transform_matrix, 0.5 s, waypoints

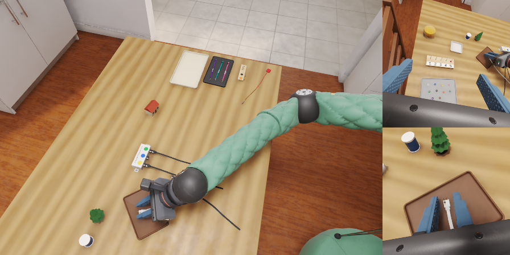R 982 12 21, 67 26 -69, 37 -93 0, 24. L 761 366 285, 74 -23 -63, -21 -97 10, 110. Camera 796 167 769, 11 -53 -84, -98 -21 0
right matrix: 0.644 0.372 0.669 0.982 0.261 -0.928 0.265 0.012 0.719 0.004 -0.695 0.021; gripper: 0.024
left matrix: 0.634 -0.214 0.743 0.761 -0.064 -0.972 -0.225 0.366 0.771 0.095 -0.630 0.285; gripper: 0.110

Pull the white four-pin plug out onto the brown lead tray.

right matrix: 0.645 0.372 0.668 0.975 0.258 -0.928 0.267 0.009 0.719 0.000 -0.695 0.043; gripper: 0.050
left matrix: 0.634 -0.215 0.743 0.760 -0.065 -0.972 -0.226 0.366 0.771 0.095 -0.630 0.286
